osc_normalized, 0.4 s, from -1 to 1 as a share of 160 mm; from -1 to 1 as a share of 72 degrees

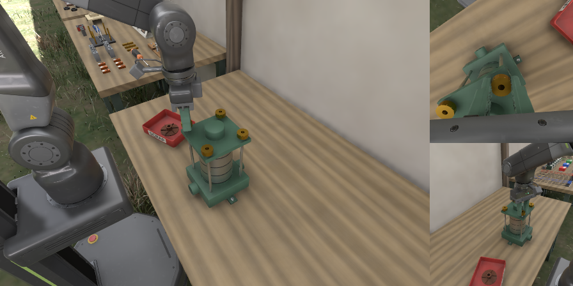R 371 -126 225, 0 0 -100, 41 91 0, 25. Camera 206 -574 604, 34 63 -70, 86 -51 -4

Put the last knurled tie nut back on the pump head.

[0.002, 0.002, -0.042, 0.000, 0.000, 0.000, 1.00]
